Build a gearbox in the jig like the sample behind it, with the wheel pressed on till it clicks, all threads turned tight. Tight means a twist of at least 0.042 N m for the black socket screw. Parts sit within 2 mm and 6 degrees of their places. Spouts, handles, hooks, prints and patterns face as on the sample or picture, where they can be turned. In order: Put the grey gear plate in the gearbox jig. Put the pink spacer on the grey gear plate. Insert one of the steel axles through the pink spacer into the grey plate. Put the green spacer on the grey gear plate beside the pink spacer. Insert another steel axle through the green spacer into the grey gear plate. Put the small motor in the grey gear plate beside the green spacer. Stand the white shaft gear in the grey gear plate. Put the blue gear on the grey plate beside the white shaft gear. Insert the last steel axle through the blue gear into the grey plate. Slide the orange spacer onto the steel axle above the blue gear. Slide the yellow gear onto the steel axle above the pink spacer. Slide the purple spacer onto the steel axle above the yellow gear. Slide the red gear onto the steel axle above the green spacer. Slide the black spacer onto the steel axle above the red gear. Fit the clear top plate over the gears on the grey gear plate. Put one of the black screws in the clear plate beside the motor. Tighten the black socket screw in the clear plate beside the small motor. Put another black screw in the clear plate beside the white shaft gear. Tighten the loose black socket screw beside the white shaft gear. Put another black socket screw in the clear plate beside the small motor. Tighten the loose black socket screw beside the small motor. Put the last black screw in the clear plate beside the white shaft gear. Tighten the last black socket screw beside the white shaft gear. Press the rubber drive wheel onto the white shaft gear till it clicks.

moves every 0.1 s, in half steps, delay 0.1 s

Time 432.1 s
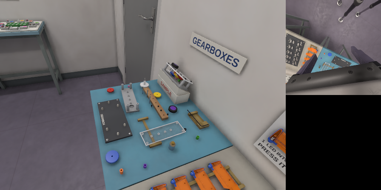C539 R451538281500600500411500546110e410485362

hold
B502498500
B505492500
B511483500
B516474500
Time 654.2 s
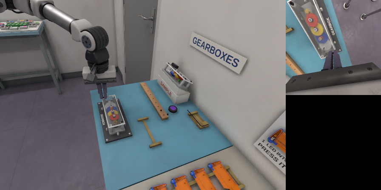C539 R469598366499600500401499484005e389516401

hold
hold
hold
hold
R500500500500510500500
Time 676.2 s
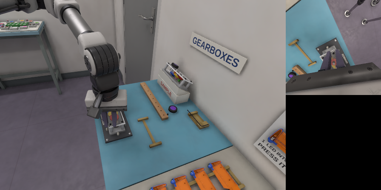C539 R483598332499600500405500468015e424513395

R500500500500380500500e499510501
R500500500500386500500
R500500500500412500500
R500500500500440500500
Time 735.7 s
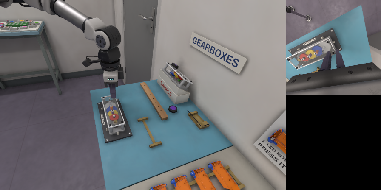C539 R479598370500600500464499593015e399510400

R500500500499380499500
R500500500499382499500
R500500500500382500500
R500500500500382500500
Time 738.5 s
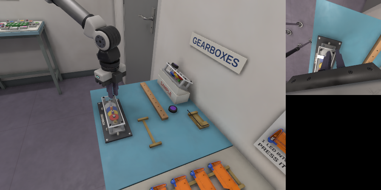C539 R479598370500600500564499577015e403497396

hold
hold
hold
hold
R500502500500508500500
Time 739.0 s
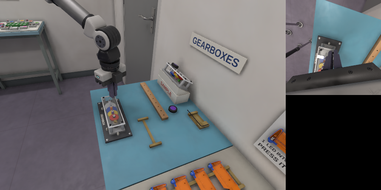C539 R479598370500600500564499577005e403497396

R500502500500544500500
R500502500500584500500
R500500500500608500500
R500500500500612500500
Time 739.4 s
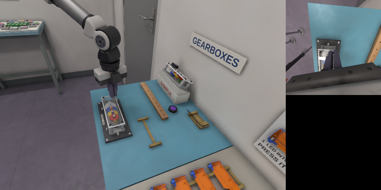C539 R479598370500600500588500547005e402499397

R500500500500612500500
R500500500500612500500
R500500500500614500500
R500500500500614500500
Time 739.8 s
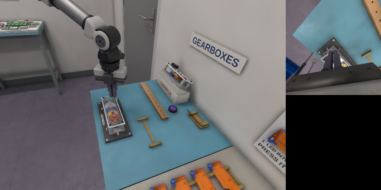C539 R479598370500600500596500470005e401501398

R500500500500614500500
R500500500500612500500
R500500500500612500500
R500500500500612500500
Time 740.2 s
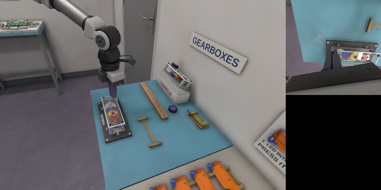C539 R479598370500600500546500411005e400504398

R500500500500614500500
R500500500500614500500
R500500500500612500500
R500500500500610500500
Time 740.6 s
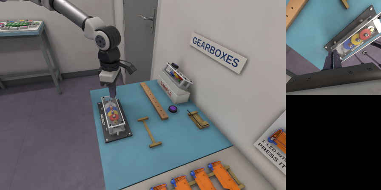C539 R479598370500600500469500405005e400506399

R500500500500602500500
R500500500500594500500
R500500500500588500500
R500500500500580500500
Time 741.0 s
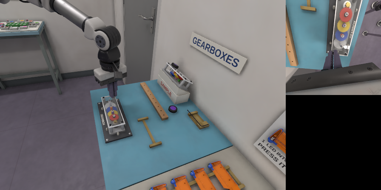C539 R479598370500600500415500447005e399507399

R500500500500552500500
hold
hold
R500500500500500500500
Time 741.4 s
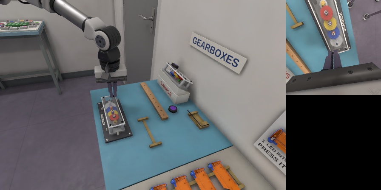C539 R479598370500600500403500475005e399508399

hold
R500500500500506500500
R500500500500532500500
R500500500500562500500
R500500500500580500500
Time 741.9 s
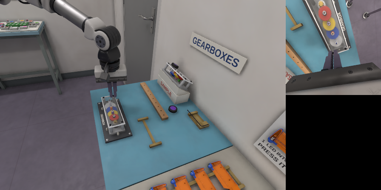C539 R479598370500600500401500489005e399508400

R500500500500584500500
R500500500500584500500
R500500500500582500500
R500500500500582500500
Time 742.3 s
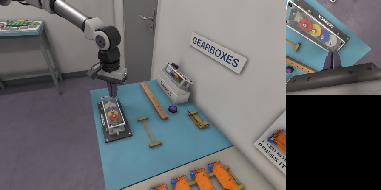C539 R479598370500600500411500546005e399509400

R500500500500584500500
R500500500500584500500
R500500500500580500500
R500500500500486500500
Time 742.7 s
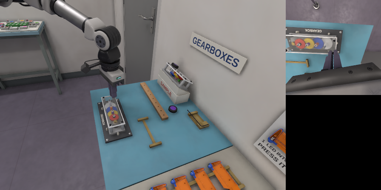C539 R479598370500600500451500587005e398510400

R500500500500456500500
hold
hold
hold
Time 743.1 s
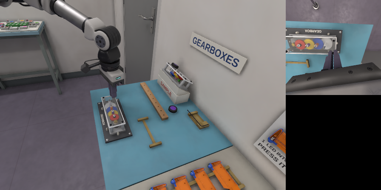C539 R479598370500600500440500580005e399510400

R500500500500510500500
R500500500500520500500
R500500500500522500500
R500500500500516500500
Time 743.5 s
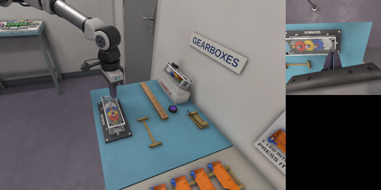C539 R479598370500600500449500586005e398510400

hold
R500500500500504500500
hold
hold
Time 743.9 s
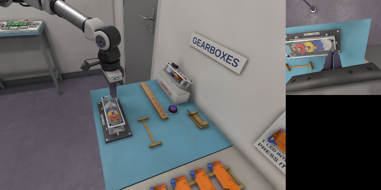C539 R479598370500600500452500588005e398510400

R500500500500500500510
hold
hold
hold
hold
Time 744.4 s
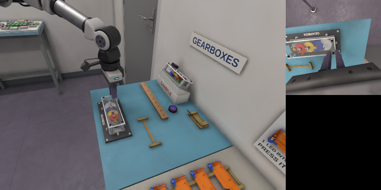C539 R479598370500600500452500588015e398510400

hold
R506488500
R515478498501496499536
R544474497503490497500
R571482494504484496500
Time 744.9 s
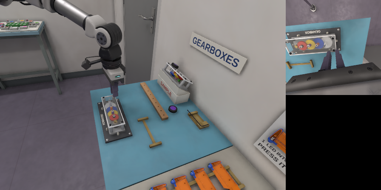C539 R482594369501600501449500586023e401508399

R596496493503478494500
R607508493504476493500
R613516493505474491500
R613518493507474493500
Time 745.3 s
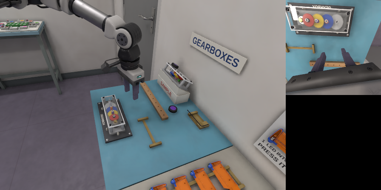C539 R503595368505600504436500577051e419511396

R613520493507474493500
R612520494507476493500
R610522493507476493500
R606522494508476494500
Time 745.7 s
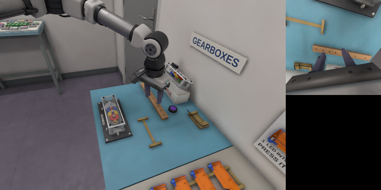C539 R526599367508599510424500564051e438516388

R592522495507478495500
R573520497506484497500
R548518498504490496500
R525516499503494497500
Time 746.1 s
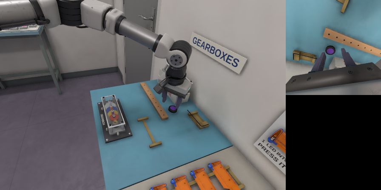C539 R542602366509599514416500555051e451521379

R510510501
hold
hold
hold
hold
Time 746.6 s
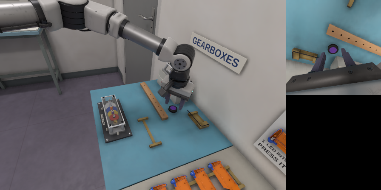C539 R543604366509598515416500554051e452522378

R500508500
R501516499
R501524499
R500526500
R500520500
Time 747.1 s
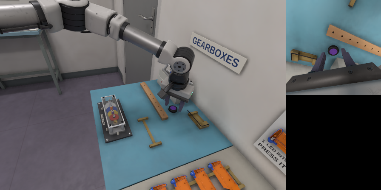C539 R543607366509598515416500554051e453525377

R500514500
hold
hold
hold
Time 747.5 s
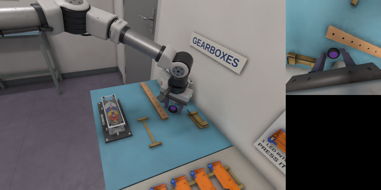C539 R543610366510598515416500554051e453526377

R500500500500500500460
R500500500500500500460
R500500500500500500460
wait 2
R500500500500500500462
hold
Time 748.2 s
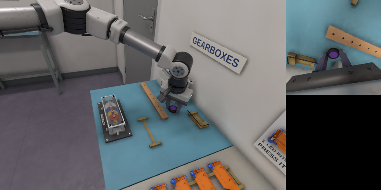C539 R543610366510598515416500554036e453526377

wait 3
R494486500
R484470499500498500500
R455454499
R425450496500496500500
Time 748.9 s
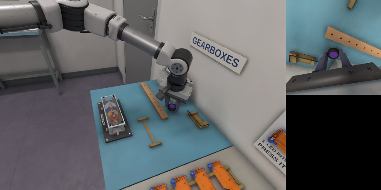C539 R539605365510598515415500553036e450522380

R401456495500496500500
R388464495500494500500
R384470493499494501500
R384472493499494501500
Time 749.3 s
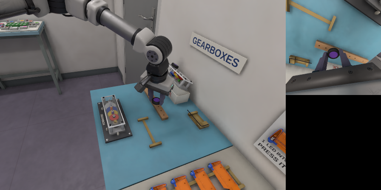C539 R518597364510598516413500550036e433511390

R384474493499494501500
R382474495
R384476493499496501500
R388480495499494501500
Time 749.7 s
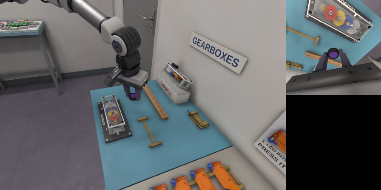C539 R494592363509598516412500547036e415503396

R401490495
R419500496501496501500
R449510496
R473516497499498501500
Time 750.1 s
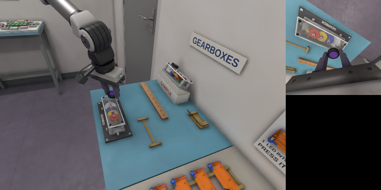C539 R478591362508598516411500545036e402499397

R490512499
hold
R500500500
hold
hold
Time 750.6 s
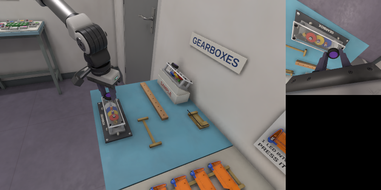C539 R476593362507599515410500544036e401500397

hold
R500502500
R500504500501500499500
R500508500
R500510500
R500512500
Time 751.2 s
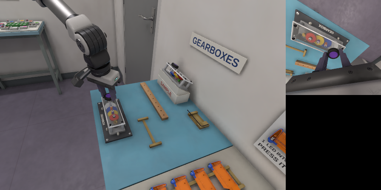C539 R476594362508598516410500544036e401501398

R500512500
R500512500
R501512501
R501512501
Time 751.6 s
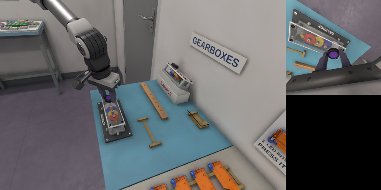C539 R476596362508598516410500544036e402502398

R500512500
hold
hold
R500514500
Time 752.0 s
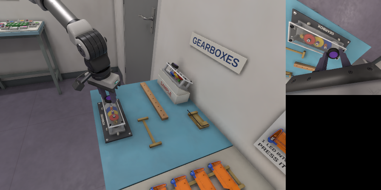C539 R476596362508598517410500544036e402502398

R501518501
R500522503
R499528501
R499532501
R499536501
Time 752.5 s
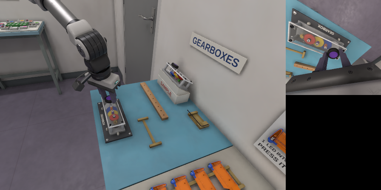C539 R476597362509598517410500545036e403503398

R499538501
hold
hold
R500520503
R500506503497500503510
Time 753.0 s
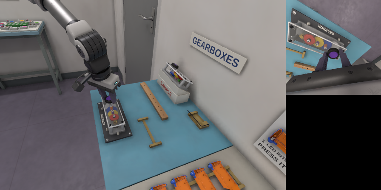C539 R476597362508598517410500545036e403503398

R500502503
hold
hold
hold
